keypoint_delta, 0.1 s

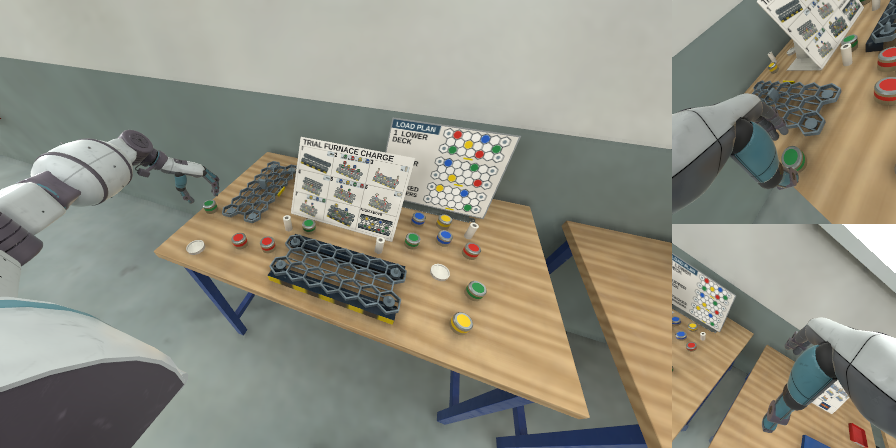R 769 55 178, 0 100 0, 34 0 94, 119, tips 21 -14 152, 30 130 154, 6 130 155. L -519 583 720, 0 100 -1, -81 0 -59, 66, tips 21 -15 154, 34 -101 155, 9 -101 154. Base. Head 20 46. Camera 674, 0 72 69, 100 0 0

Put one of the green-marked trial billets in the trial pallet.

R500500499500500501500499501t500500500 L498511508499500495499500510t500500500i500500500m501500500 B500500500
